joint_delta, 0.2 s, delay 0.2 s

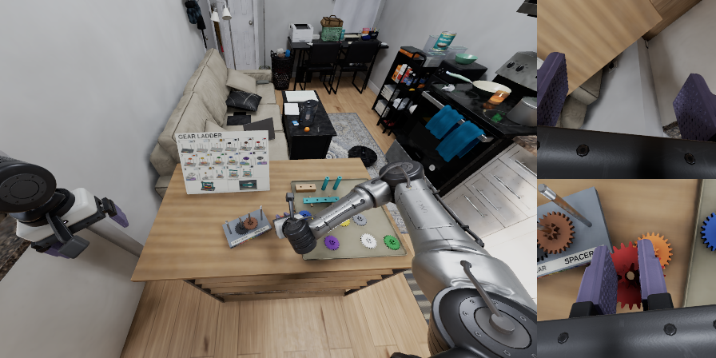R joints 60 61 -99 132 10 -86 -74, 431 -296 133, 66 -27 -70, -37 -93 1, 21. L joints 96 29 -86 85 95 -97 56, 585 137 376, 0 0 -100, 0 100 0, 94. Torso joints 465. Base. Head -40 50. Camera 219 -49 750, 49 -41 -77, -64 -77 0

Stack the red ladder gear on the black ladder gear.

R543356524432567442483479 L499500500501500501500500 E500500
